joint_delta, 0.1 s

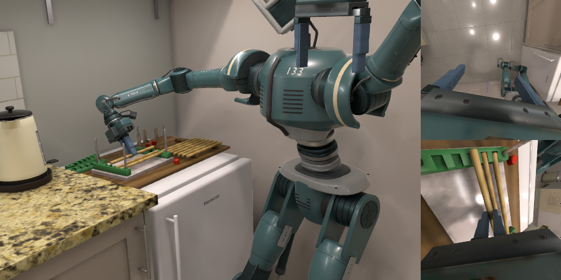R joints 64 78 -77 59 -63 100 137, 348 -538 63, -21 52 -83, -31 77 56, 11. L joints -8 139 20 77 137 -105 6, 389 412 454, 0 0 -100, 0 -100 0, 110. Torso joints 413. Base. Camera 961 920 535, -53 -81 -27, -83 56 -4

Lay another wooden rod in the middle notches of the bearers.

R490492497489502489491496 L500500500500500500500500 B500500500
